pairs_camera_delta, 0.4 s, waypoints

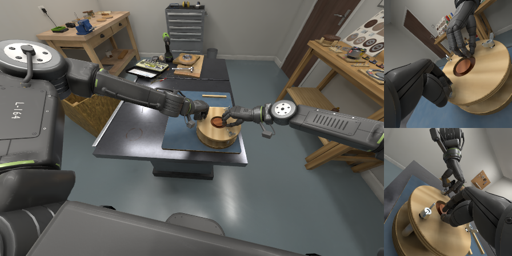R 147 -17 547, -37 44 82, -82 -56 -7, 4, tips 13 32 104, 17 48 105, 3 49 105, -11 49 103, -23 51 92. L 51 -43 566, 20 48 85, -76 62 -18, 0, tips 17 -37 67, 15 -39 104, 5 -37 62, -8 -34 56, -19 -33 50. Base. Camera 516, 0 -63 -78

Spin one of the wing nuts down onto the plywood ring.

R: position x=+0 y=+5 z=+6 rotation rx=-0.2 ry=+0.0 rz=-0.1 grip=+18 thumb thumb_x=-2 thumb_y=-18 thumb_z=+3 middle middle_x=+0 middle_y=+0 middle_z=+0 ring ring_x=+0 ring_y=+0 ring_z=+0 little little_x=+0 little_y=+0 little_z=+0 | L: position x=-17 y=+14 z=-10 rotation rx=-0.1 ry=+0.1 rz=+0.0 thumb thumb_x=+0 thumb_y=+0 thumb_z=+0 index index_x=-1 index_y=+2 index_z=-1 middle middle_x=+0 middle_y=+0 middle_z=+0 ring ring_x=+0 ring_y=+0 ring_z=+0 little little_x=+0 little_y=+0 little_z=+0 | base forward=+0 left=+0 turn_left=+0.0
